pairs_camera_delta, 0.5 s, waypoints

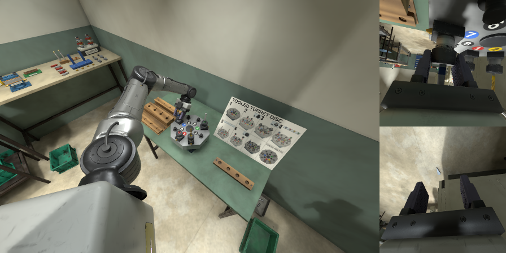R 261 568 20, 0 62 78, 80 47 -38, 61. L -75 -73 855, -40 87 29, 79 49 -38, 41. Base. Head 75 52. Camera 771, 0 -62 -78

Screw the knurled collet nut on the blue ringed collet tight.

R: position x=+0 y=+0 z=+0 | L: position x=+0 y=+1 z=+0 rotation rx=-0.4 ry=+39.4 rz=+49.8 grip=-10 | base forward=+0 left=+0 turn_left=+0.0
